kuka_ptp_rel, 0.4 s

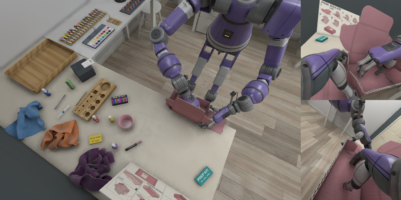R joints 78 31 -81 87 80 -46 -38, 469 0 797, 6 0 -100, 10 100 1, 66, tips 15 8 124, 23 88 125, 6 90 125, -10 41 65. L joints 23 23 -13 99 61 -44 16, 471 86 809, 2 -76 -65, -100 0 -3, 96, tips 13 24 116, 21 -120 114, 4 -121 114, -13 -120 114. Torso joints 454. Base. Camera 958 24 1700, -41 -26 -88, -51 86 -2

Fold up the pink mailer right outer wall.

R: GRIP(71.1)
L: PTP_REL {A1 0.06, A2 -0.01, A3 -0.01, A4 -0.02, A5 -0.03, A6 -0.03, A7 0.04}
L: GRIP(95.8)
L: SET_thumb({thumb_x 0.0, thumb_y -7.8, thumb_z 2.4})
L: SET_index({index_x -0.1, index_y 4.8, index_z 2.7})
L: SET_middle({middle_x 0.0, middle_y 3.7, middle_z 2.5})
L: SET_ring({ring_x 0.1, ring_y 2.3, ring_z 1.5})
